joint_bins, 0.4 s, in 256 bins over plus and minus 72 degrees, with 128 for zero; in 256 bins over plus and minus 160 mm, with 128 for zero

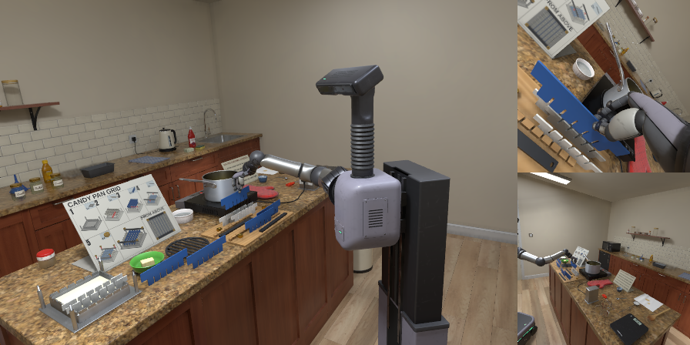R joints 145 105 55 84 -122 -67 24, 408 -624 155, 9 -8 -99, 74 -67 12, 0, tips 13 35 103, 20 44 105, 6 45 105, -8 36 47. Torso joints 826. Base. Camera 428 969 657, -7 -96 -26, -99 10 -8

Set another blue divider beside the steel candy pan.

123 116 119 148 124 124 162 2 128 128 128 128 128 128 128 128 128 128 128 128 128 128 128 128
